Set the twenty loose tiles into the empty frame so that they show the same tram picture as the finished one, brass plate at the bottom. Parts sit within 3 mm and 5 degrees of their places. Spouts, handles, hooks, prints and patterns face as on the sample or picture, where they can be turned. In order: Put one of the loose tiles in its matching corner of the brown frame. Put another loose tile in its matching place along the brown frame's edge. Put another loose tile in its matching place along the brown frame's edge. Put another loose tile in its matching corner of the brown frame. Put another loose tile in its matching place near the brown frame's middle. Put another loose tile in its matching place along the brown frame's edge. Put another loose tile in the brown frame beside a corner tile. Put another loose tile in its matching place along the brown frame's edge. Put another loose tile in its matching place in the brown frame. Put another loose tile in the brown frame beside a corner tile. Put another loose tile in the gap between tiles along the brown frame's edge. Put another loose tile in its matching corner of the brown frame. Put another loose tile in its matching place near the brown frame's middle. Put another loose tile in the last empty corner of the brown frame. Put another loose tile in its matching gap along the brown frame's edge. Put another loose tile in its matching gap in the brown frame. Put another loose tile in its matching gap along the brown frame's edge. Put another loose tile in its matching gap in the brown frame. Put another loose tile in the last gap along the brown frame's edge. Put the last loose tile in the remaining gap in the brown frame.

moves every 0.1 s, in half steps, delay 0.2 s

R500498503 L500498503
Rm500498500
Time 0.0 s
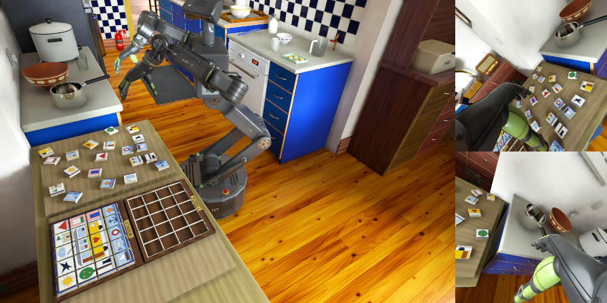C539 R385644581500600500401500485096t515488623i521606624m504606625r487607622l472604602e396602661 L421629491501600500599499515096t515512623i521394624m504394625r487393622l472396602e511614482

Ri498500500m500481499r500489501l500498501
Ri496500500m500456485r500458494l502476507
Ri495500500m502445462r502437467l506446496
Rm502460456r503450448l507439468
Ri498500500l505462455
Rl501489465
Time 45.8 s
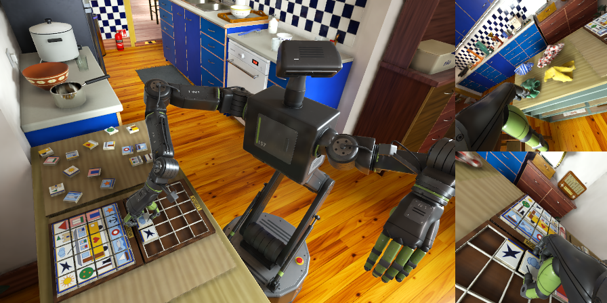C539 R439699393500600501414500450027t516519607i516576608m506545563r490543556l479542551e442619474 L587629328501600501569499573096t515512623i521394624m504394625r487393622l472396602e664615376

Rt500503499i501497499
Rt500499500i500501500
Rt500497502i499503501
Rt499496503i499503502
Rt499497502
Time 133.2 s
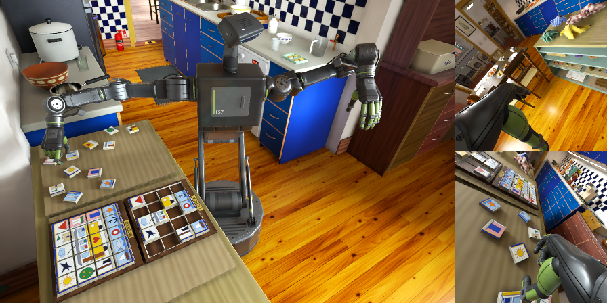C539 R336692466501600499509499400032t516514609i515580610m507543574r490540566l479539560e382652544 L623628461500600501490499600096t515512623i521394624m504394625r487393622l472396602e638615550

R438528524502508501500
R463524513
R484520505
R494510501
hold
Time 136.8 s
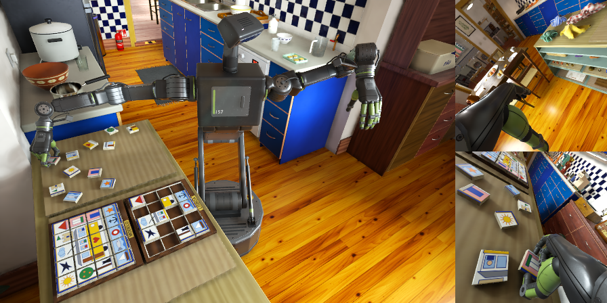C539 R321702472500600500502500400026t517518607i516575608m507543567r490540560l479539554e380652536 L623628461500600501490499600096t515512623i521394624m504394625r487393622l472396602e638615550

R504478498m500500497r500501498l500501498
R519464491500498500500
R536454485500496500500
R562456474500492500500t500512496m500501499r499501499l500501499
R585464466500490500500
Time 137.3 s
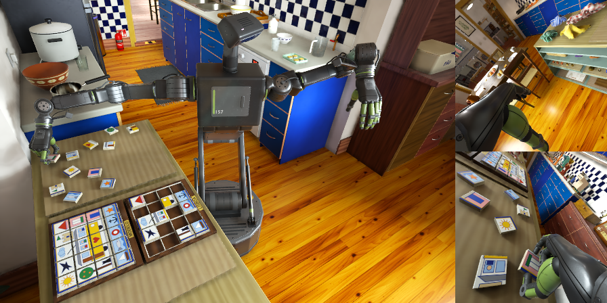C539 R325696471500600500504500400026t517518607i517575608m507543564r491541557l479541552e380651539 L623628461500600501490499600096t515512623i521394624m504394625r487393622l472396602e638615550

R597476460500488500500
R600488459500488500500m500501500r500502499e511508526
R600496459501488498500e508510516
R601498458501488498500e506508509
R601498458500488500500
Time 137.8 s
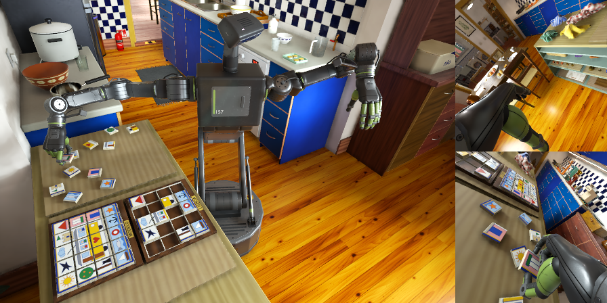C539 R349691461499600500514500401027t517519607i517576608m507545563r490543556l478542551e383652546 L623628461500600501490499600096t515512623i521394624m504394625r487393622l472396602e638615550

R598498458500488500500
R600498459501488498500
R598498458498488499500
R598500458498488499500e491494478
R598498458500488500500e489496472
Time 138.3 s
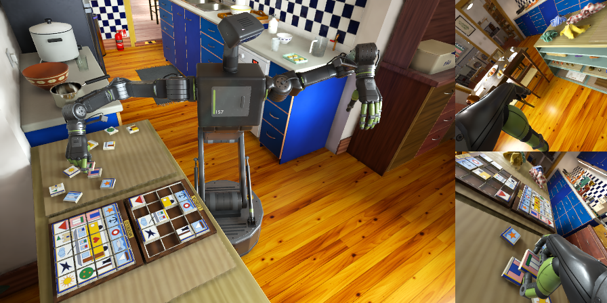C539 R376691450499600500525500403027t517519607i517576608m507545563r490543556l478542551e382650545 L623628461500600501490499600096t515512623i521394624m504394625r487393622l472396602e638615550

R600498459500490500500e487492461
R600498459500490500500
R598498458501488498500
R598500458501488498500
R598500458498488499500
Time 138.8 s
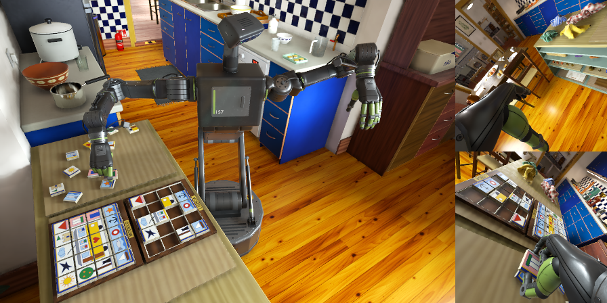C539 R402690439499600500535501406027t517519607i517576608m507545563r490543556l478542551e378646534 L623628461500600501490499600096t515512623i521394624m504394625r487393622l472396602e638615550

R598502458498488499500
R598506458500488500500
R597508460500490500500
R582512466500492500500
R565516473498492499500
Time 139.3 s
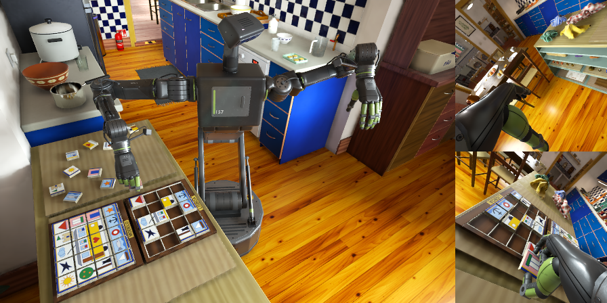C539 R428692428499600500545501411027t517519607i517576608m507545563r490543556l478542551e375637512 L623628461500600501490499600096t515512623i521394624m504394625r487393622l472396602e638615550

R540516482
R520512490
R507508498500498500500
hold
hold
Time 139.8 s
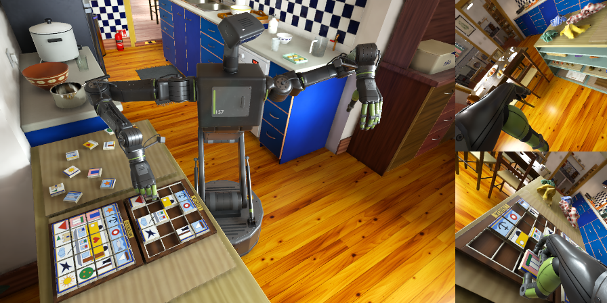C539 R439696424500600500549500413027t517519607i517576608m507545563r490543556l478542551e377634501 L623629461500600501490499600096t515512623i521394624m504394625r487393622l472396602e638615550

R498498499
hold
hold
R498498499
R496498499
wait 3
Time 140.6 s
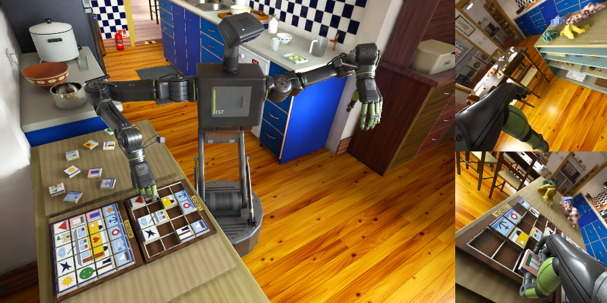C539 R438696424500600500549500413027t517519607i517576608m507545563r490543556l478542551e377634501 L623629461500600501490499600096t515512623i521394624m504394625r487393622l472396602e638615550

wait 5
R502500501
hold
hold
hold
R500506500
R501512498500498500500
R501514498
R500512500
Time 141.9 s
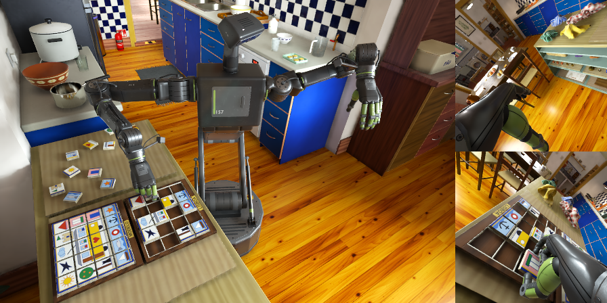C539 R438697424500600500549500413027t517519607i517576608m507545563r490543556l478542551e377634501 L623629461500600501490499600096t515512623i521394624m504394625r487393622l472396602e638615550

R500512500
R498510499t499509497i501491497
R498506499t500503499i501497499
Rt500499500i500501500
Rt500496502i500503501
